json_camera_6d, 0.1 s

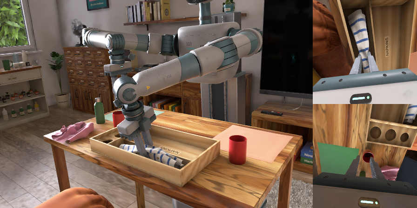R -163 -26 1223, 7 96 28, -64 26 -72, 40. L -28 179 903, 23 85 47, 62 -50 61, 21. Base. Camera 460, -6 -96 -28
{"right": {"position": [-0.163, -0.026, 1.223], "rotation": [0.766, 0.131, -0.630, -0.640, 0.255, -0.725], "gripper": 0.040}, "left": {"position": [-0.028, 0.179, 0.903], "rotation": [-0.751, -0.147, 0.643, 0.617, -0.502, 0.606], "gripper": 0.021}, "base": [0.000, 0.000, 0.000]}

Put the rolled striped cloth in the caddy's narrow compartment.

{"right": {"position": [-0.163, -0.026, 1.223], "rotation": [0.766, 0.132, -0.629, -0.640, 0.256, -0.725], "gripper": 0.040}, "left": {"position": [-0.025, 0.183, 0.908], "rotation": [-0.752, -0.149, 0.643, 0.617, -0.502, 0.606], "gripper": 0.015}, "base": [0.000, 0.000, 0.000]}
